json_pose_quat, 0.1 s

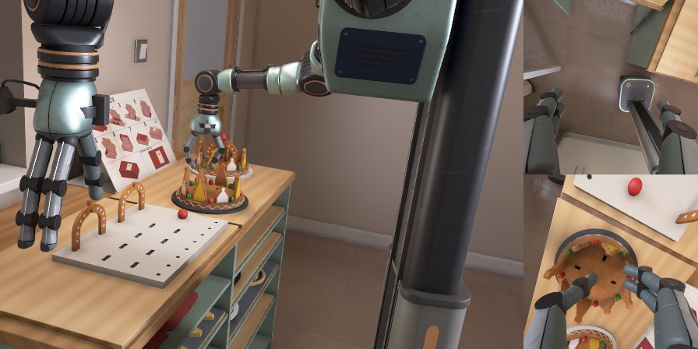R 410 -583 143, 3 2 -100, 96 28 3, 36, tips 0 -27 145, 12 26 146, -12 26 147. L 388 344 343, 0 0 -100, 0 -100 0, 126, tips 0 75 145, 12 -74 147, -12 -74 147. Base. Camera 144 881 573, 6 -96 -29, -99 -9 10
{"right": {"position": [0.410, -0.583, 0.143], "rotation": [0.005, 0.598, 0.801, 0.017], "gripper": 0.036, "thumb": [0.000, -0.027, 0.145], "index": [0.012, 0.026, 0.146], "middle": [-0.012, 0.026, 0.147]}, "left": {"position": [0.388, 0.344, 0.343], "rotation": [0.000, -1.000, 0.000, 0.001], "gripper": 0.126, "thumb": [0.000, 0.075, 0.145], "index": [0.012, -0.074, 0.147], "middle": [-0.012, -0.074, 0.147]}, "base": [0.000, 0.000, 0.000]}

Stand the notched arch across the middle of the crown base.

{"right": {"position": [0.451, -0.540, 0.148], "rotation": [0.003, 0.656, 0.755, 0.011], "gripper": 0.037, "thumb": [0.000, -0.028, 0.145], "middle": [-0.012, 0.027, 0.146]}, "left": {"position": [0.387, 0.344, 0.343], "rotation": [-0.001, -1.000, 0.000, 0.001]}}
